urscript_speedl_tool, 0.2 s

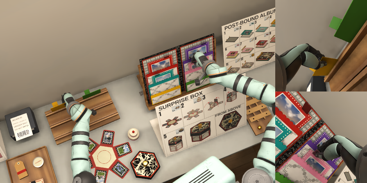R 254 1472 837, -14 93 34, -34 -36 87, 0, tips 12 33 104, 20 42 106, 6 42 105. L -337 1583 677, -43 90 12, 36 29 -89, 0, tips 13 -33 104, 20 -43 106, 6 -44 104. Base. Camera 1676, 0 91 42, 100 0 0

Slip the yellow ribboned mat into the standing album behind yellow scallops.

speedl(in_tool([0.000, 0.000, 0.000, 0.00, 0.00, 0.00]), a=5) # right
rq_move(255) # right
set_thumb([0.001, -0.015, 0.005]) # right
set_index([0.000, 0.000, 0.000]) # right
set_middle([0.005, 0.006, 0.002]) # right
speedl(in_tool([0.001, -0.004, -0.005, 0.00, 0.00, 0.00]), a=5) # left
rq_move(255) # left
set_thumb([0.000, -0.008, -0.002]) # left
set_index([0.000, 0.006, 0.001]) # left
set_middle([-0.005, 0.004, -0.001]) # left
set_base([0.000, 0.000, 0.00])
